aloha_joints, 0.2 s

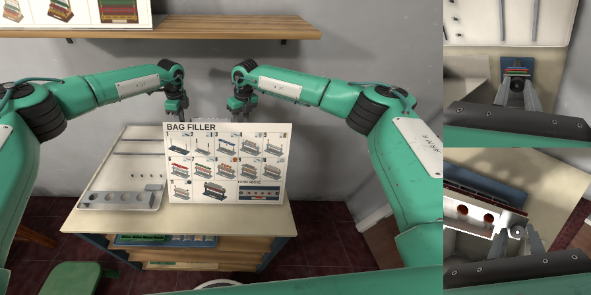R joints 90 24 -92 71 -90 88 23, 714 -133 163, 0 0 -100, 41 -91 0, 34. L joints 95 18 -102 62 -81 82 118, 744 116 161, 0 0 -100, 96 -26 0, 24. Torso joints 653. Base. Camera 138 -7 624, 69 -6 -72, -8 -100 0
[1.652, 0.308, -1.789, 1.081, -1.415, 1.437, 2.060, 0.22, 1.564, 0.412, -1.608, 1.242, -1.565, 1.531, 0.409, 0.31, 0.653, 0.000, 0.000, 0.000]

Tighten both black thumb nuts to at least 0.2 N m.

[1.641, 0.309, -1.768, 1.084, -1.434, 1.447, 1.569, 0.11, 1.562, 0.415, -1.603, 1.246, -1.568, 1.528, -0.088, 0.31, 0.653, 0.000, 0.000, 0.000]
